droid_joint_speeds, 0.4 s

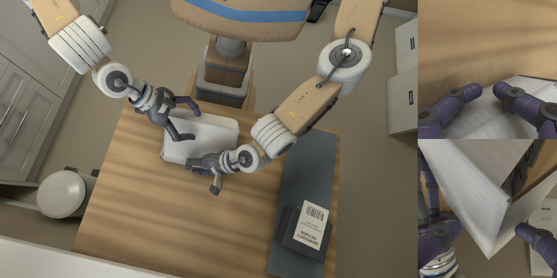R joints 88 28 -77 86 -65 18 -28, 448 -52 1001, -1 67 -74, -100 -1 0, 53, tips 0 -34 146, 0 36 147. L joints 88 -2 -112 41 -33 30 -121, 553 -35 886, 14 -61 -78, -10 -79 61, 10, tips 0 14 146, 0 -13 147. Torso joints 491. Base. Camera 641 5 1547, -28 -1 -96, -20 98 5

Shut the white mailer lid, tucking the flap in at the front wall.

[-0.12, 0.03, -0.04, 0.04, 0.10, -0.11, -0.08, 0.68, 0.000, 0.000, 0.000, 0.000, -0.007, 0.000, 0.01, 0.02, 0.02, 0.06, -0.02, -0.03, 0.01, 0.92, 0.000, 0.000, 0.000, 0.000, 0.000, 0.000, 0.000, 0.000, 0.000, 0.000]
